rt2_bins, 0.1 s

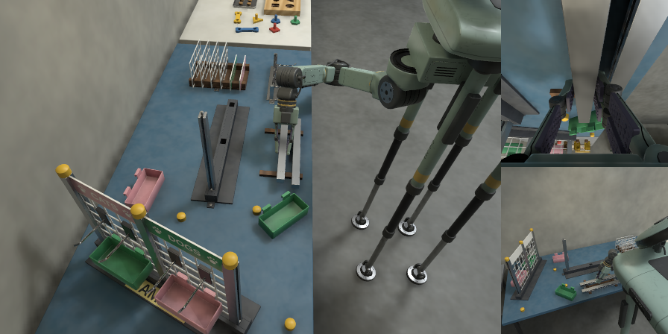R 587 100 52, 0 50 -87, -100 -1 0, 26. Base. Camera 598 973 931, 8 -66 -75, -99 -12 0

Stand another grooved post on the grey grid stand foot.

0 134 128 139 122 114 137 255 128 128 128
